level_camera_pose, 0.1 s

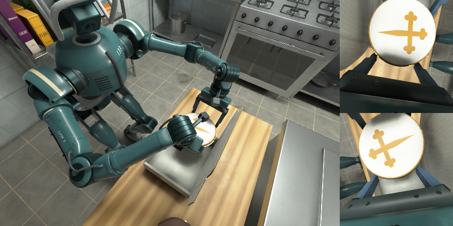R 91 541 249, 21 94 27, 81 -1 -59, 102. L 178 542 363, -18 95 -26, -80 1 60, 102. Base. Camera 1458, 4 82 58, 100 -5 0
R523635312521594527581499441102 L544635341482595474420501560102 B500500500

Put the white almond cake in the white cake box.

R517635303520594528582499442101 L537635331481594472419501559101
